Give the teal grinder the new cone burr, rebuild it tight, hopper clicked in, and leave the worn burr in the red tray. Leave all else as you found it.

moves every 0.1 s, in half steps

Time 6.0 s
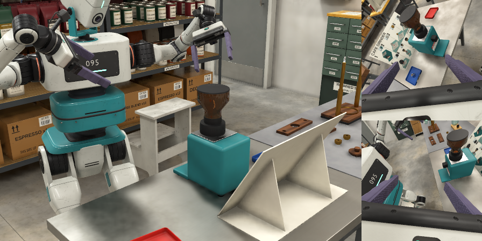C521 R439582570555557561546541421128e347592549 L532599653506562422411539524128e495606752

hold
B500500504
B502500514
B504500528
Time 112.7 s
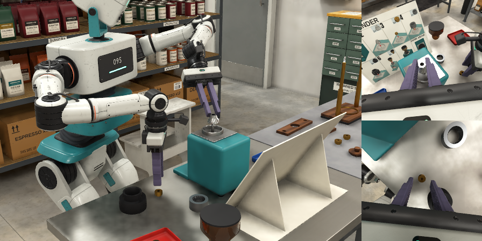C521 R481669556500600500493500400048e413600525 L526622578523562425404500471021e525571702

L500512500
L500510500
L500510500
L500510500
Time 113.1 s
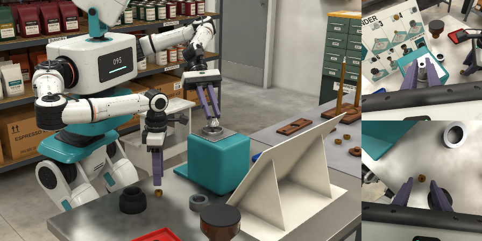C521 R481669556500600500493500400048e413600525 L526625578523562425404500471021e525572702

L500512500
L500510500
L502512501
L502510501
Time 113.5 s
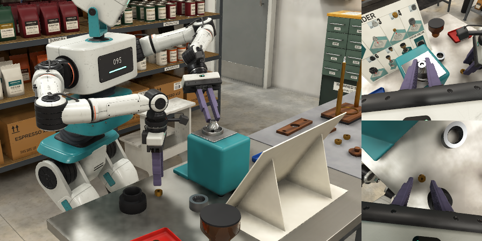C521 R481669556500600500493500400048e413600525 L526627578522562425404500471020e526573702

L502510501
L502510501
L503510499
L503510499
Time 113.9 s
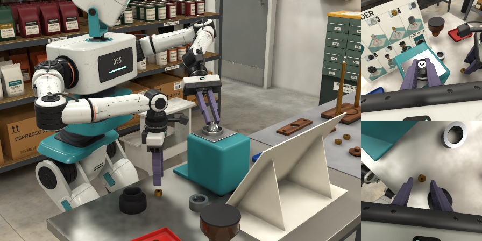C521 R481669556500600500493500400048e413600525 L526629578522562425404500471020e526575702

L503510499
L503510499
hold
hold
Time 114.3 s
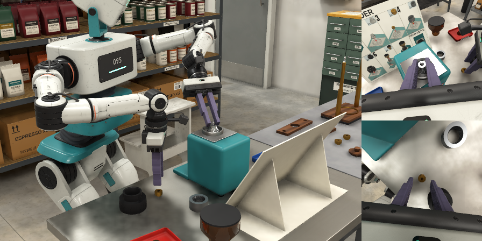C521 R481669556500600500493500400048e413600525 L526631578522562425404500471020e526576702

R501518498
R499536497
R498546499
R500546500
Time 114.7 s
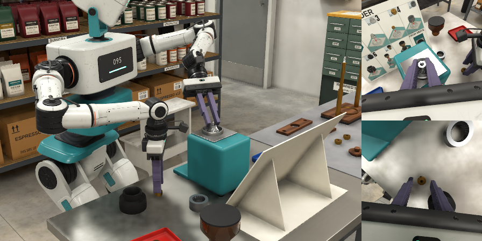C521 R481677556500600500493500400048e413602526 L526631578522562425404500471020e526576702

R500540500
R500528500
hold
R502502501
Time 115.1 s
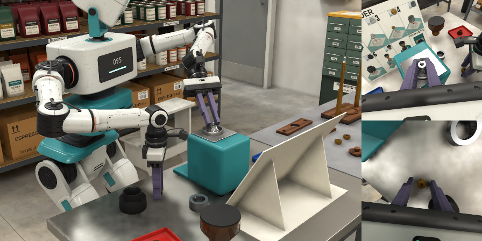C521 R481682556500600500493500400048e413605526 L526631578522562425404500471020e526576702

R502500501500500500460 L503504499500500500523
R500500500500500500460
R500500500500500500460
hold
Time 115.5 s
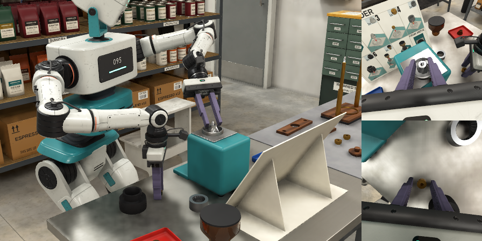C521 R481682556500600500493500400037e413605526 L527631578522562425404500471043e527576702

hold
R500500500500500500474
R500498500 L498494499
R500480500 L498474499
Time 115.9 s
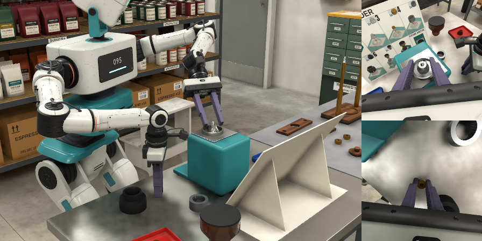C521 R481681556500600500493500400022e413605526 L527630578522562425404500471043e527576702

R500460500 L500454500
R501454498 L500444500
R500458500 L499450502
R500474500 L500472500e493478502
